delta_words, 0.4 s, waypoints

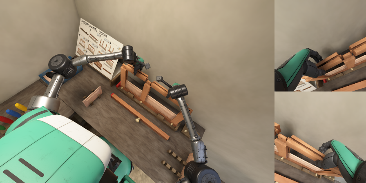R 269 627 344, -5 100 0, 62 3 78, 25, tips 15 29 126, 23 69 126, 7 70 125, -10 43 56, -22 42 51. L 72 619 496, -2 100 -8, -54 -8 -84, 25, tips 13 -26 127, 24 -65 124, 6 -66 125, -10 -40 61, -20 -39 55. Base. Camera 964, 10 87 49, 99 -12 0

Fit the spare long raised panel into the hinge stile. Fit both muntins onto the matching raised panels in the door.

R right 2 down 8 near 2 close 15t501517495i499492498m500494499r500500500l501499501 L left 1 down 14 tipaway 0 close 15t501480496i499508498m500509497r500500500l500500500 B500500500
